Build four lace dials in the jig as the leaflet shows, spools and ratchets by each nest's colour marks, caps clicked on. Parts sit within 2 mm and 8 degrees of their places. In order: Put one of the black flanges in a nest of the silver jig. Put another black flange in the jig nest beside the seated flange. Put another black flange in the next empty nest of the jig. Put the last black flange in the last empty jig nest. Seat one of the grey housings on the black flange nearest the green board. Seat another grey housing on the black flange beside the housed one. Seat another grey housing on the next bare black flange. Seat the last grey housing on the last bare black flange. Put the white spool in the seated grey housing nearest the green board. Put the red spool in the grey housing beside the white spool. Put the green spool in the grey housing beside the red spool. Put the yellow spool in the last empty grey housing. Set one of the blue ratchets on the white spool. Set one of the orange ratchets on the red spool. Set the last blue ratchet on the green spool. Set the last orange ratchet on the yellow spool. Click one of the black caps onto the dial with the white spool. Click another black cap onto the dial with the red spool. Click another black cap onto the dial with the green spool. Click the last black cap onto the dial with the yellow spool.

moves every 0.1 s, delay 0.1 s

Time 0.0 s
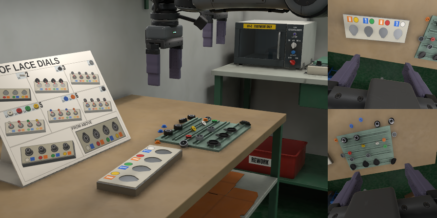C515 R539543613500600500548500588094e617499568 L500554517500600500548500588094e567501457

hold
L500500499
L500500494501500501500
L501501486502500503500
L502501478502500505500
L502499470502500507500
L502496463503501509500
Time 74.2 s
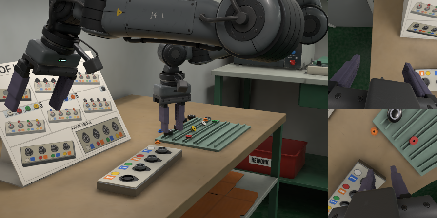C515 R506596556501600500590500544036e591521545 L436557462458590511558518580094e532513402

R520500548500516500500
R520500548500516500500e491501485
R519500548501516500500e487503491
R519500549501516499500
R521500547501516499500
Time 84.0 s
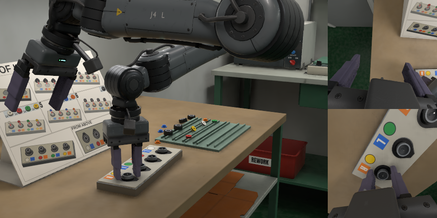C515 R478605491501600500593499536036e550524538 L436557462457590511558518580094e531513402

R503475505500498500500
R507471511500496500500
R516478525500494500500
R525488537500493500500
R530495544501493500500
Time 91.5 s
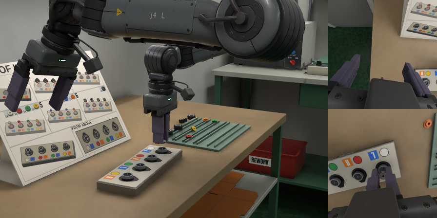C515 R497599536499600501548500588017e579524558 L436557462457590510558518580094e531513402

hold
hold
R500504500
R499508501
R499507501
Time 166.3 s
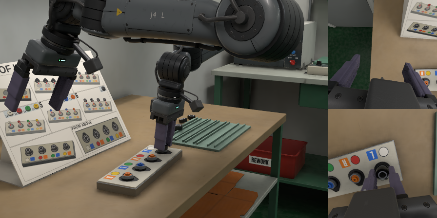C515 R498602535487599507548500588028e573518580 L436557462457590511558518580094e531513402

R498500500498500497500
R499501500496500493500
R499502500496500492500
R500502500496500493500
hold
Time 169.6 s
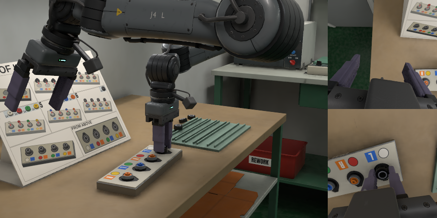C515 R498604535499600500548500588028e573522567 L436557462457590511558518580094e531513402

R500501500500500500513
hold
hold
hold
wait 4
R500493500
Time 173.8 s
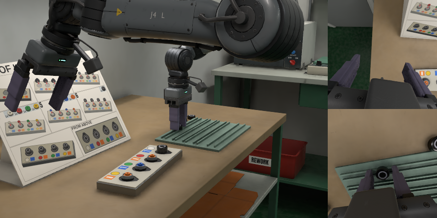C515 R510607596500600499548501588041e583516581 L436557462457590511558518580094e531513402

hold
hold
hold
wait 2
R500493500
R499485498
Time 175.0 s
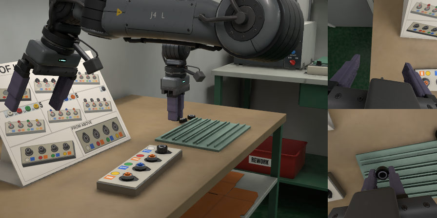C515 R507596583500600499548501588028e582518575 L436557462457590511558518580094e531513402

R486500446
R486500448
R486500448
R486500447
R486500447
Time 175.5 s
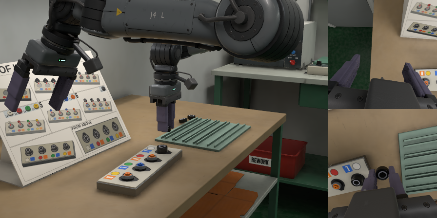C515 R499596553500600499548501588028e578523562 L435557462457590510558518580094e531513402

R486500447
R486500449e482503496
R488500455
R490501464
R494503475
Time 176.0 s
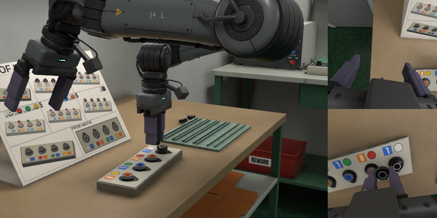C515 R492596526500600500548500588028e570525557 L435557462457590510558518580094e531513402

R497505487
R499504495
R500502498
hold
hold
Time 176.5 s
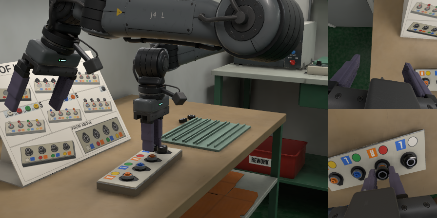C515 R491598520500600499548501588028e566525557 L436557462457590510558518580094e531513402

hold
R499503498504500506500
R500507498506500511500
R503509502505500509500
R502508501502500505500
R501506500
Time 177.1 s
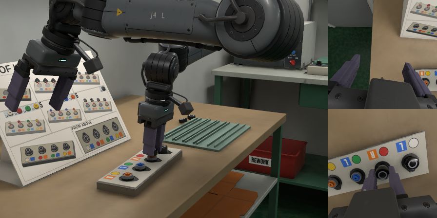C515 R492601520488599506548500588028e562521571 L436557462457590511558518580094e531513402

R500503501
R500502501
R499501500500500499500
R498502500498500497500
R498502500496500494500
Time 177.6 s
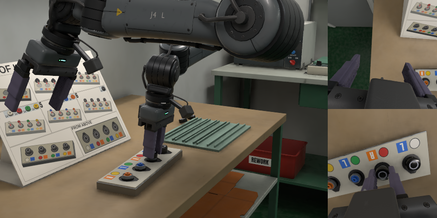C515 R491602520488599506548501588028e561521573 L436557462457590511558518580094e531513402

R499502500496500492500
R500503500496500493500
R500502500497500496500
hold
hold
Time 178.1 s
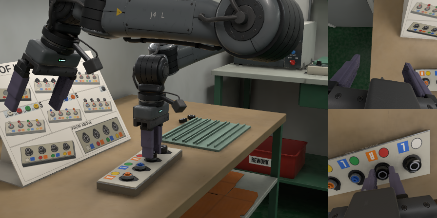C515 R491603520500600499548501588028e563524561 L435557462457590511558518580094e531513402

hold
R501498500
R501493500
R500490500
R500491500
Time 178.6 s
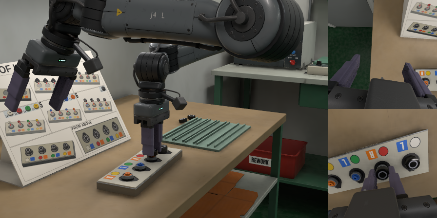C515 R492600520499600499548501588028e564524560 L436557462457590511558518580094e531513402

R500495500
R500497500
hold
hold
hold
R499503499504500506500
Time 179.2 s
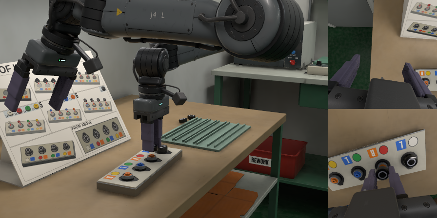C515 R491598520499600499548501588028e566525558 L436557462457590511558518580094e531513402

R499506499506500511500
R502509503505500508500
R502508501502500504500e489493521
R501506499
R500503501
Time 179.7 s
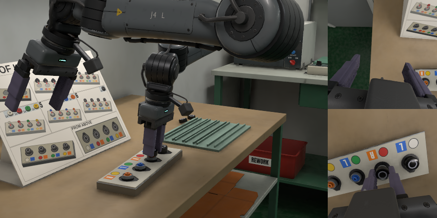C515 R492601520488599506548500588028e560521573 L436557462457590510558518580094e531513402

R500502501
R499501500
R497501500498500497500
R498501500496500494500
R499502500496500493500
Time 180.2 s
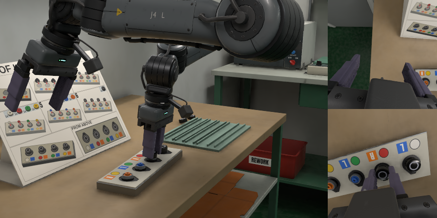C515 R491602520490599505548501588028e560521572 L436557462457590511558518580094e531513402

R500502501496500493500
R500501500498500495500
hold
hold
hold
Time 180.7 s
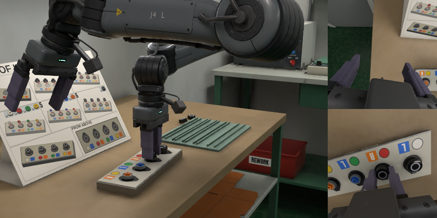C515 R491603520500600500548500588028e561524562 L435557462457590510558518580094e531513402

hold
R501503500
R501506500
R500506500
R501507500
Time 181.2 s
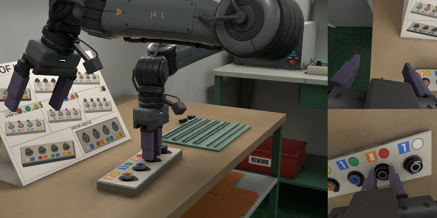C515 R491604520499600500548500588028e561524563 L436557462457590511558518580094e531513402

R501507500
hold
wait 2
R501504500
R501500500
R501496500
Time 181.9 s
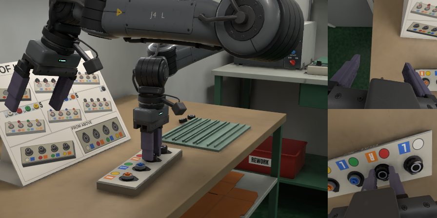C515 R491604520499600500548501588028e561524563 L435557462457590511558518580094e531513402

R500494500
R500494500
R500496500
hold
hold
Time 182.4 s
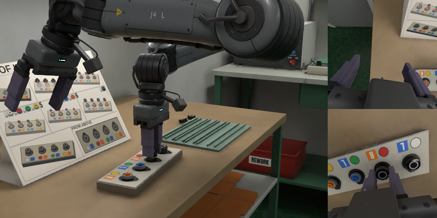C515 R491602520500600500548500588028e563524561 L436557462457590511558518580094e531513402

hold
R500503500
R500506500
R500506500
R500504500
R500502500
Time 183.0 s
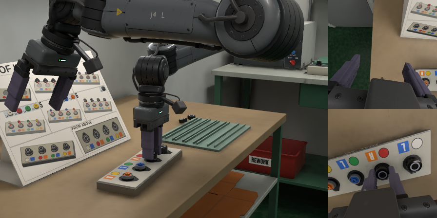C515 R491604520500600500548500588028e562524562 L435557462457590511558518580094e531513402

hold
hold
R500500500500500500513
hold
hold
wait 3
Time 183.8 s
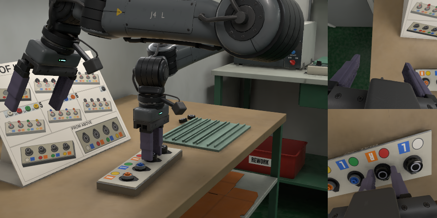C515 R491604520500600500548500588041e561524563 L436557462457590511558518580094e531513402

hold
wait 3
R500494500
R501487502
R502480508
R503478518
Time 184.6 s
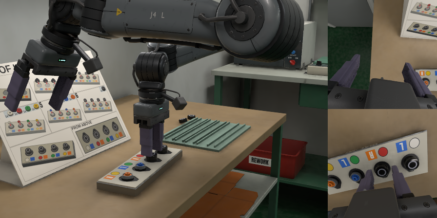C515 R492600521499600500548501588041e563524561 L435557462457590511558518580094e531513402

R506485533e516501490
R509494545e514499500
R509498551e512498505
R509500551
R509500550e511498500
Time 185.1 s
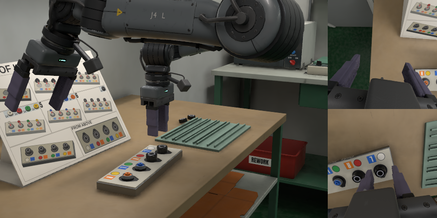C515 R495594543499600500548501588041e572524558 L436557462457590511558518580094e532513402

R509500549e511500491
R509501549e508500489
R509500549e504500490
R509500550e499500494
R509500550e495501495
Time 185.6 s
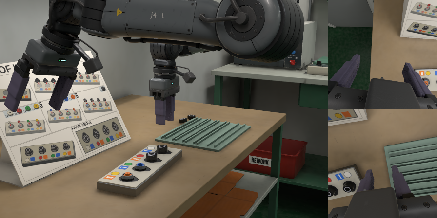C515 R500594571500600499548501588041e577524555 L436557462457590511558518580094e532513402

R509499551e491501499
R509499550501500499500e487501501
R509500551499500496500e474502499
R510500549497501493500e463501503
R510499547496500491500e463498517
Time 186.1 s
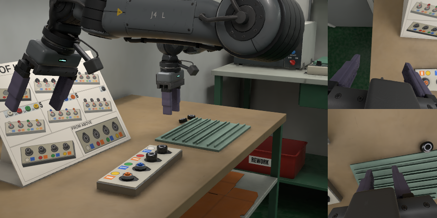C515 R505594599503600497548501588041e569525553 L436557462457590511558518580094e531513402

R511499548495500491500
R512501548496500491500
R512506544496500491500
R511515530496500492500
R510521515497500494500
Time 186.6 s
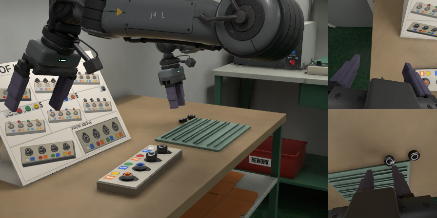C515 R511597624520597488548501587041e554521571 L436557462457590511558518580094e531513402

R508519505499500496500
R505512500
R501506499
R500503499
R500501500
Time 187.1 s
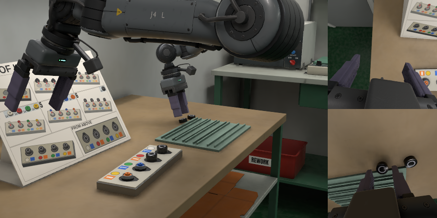C515 R514604626525596486548500588041e555517581 L436557462457590511558518580094e531513402

hold
hold
R501505499
R502509498
R503510498
R503509499
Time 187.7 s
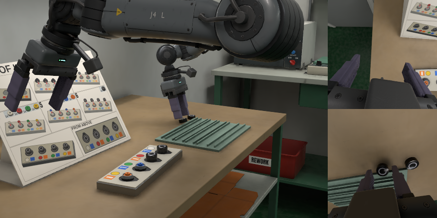C515 R514606626525596486548500588041e555517581 L436557462457590511558518580094e531513402

R502506500
R500504499
hold
hold
hold
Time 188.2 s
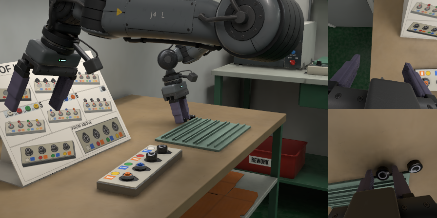C515 R515609625525596486548500588041e556517582 L436557462457590511558518580094e531513402

R500500500500500500460
hold
hold
hold
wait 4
R499493501
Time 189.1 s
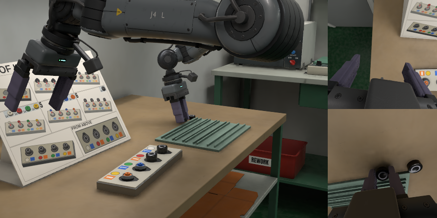C515 R515609625525596486548500588028e556517582 L436557462457590511558518580094e531513402

R496486502500500501500
R492477501501500503500
R489469497503500505500
R486473482504500507500
R485482465505500508500
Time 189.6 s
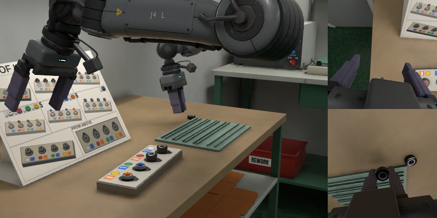C515 R512599625520597489548500588028e555519576 L436557462457590511558518580094e531513402

R486491454505500509500
R486498451505500509500
R486501450505500508500
R487501449503500507500
R487500447501500505500
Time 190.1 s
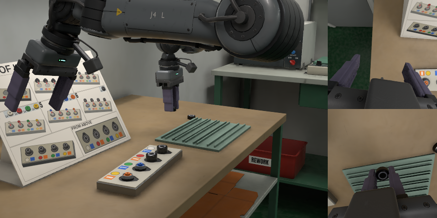C515 R504594602504600499548499588028e566525554 L436557462458590510558518580094e531513402

R488500447
R488501448
R489501449
R489500449
R489500448
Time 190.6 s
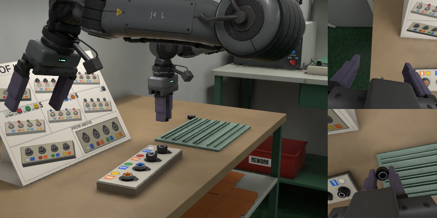C515 R498594573500600500548500587028e577524548 L435557462457590510558518580094e531513402

R489500449
R489500449
R489500449500500500500
R489500449
R489500449500500500500
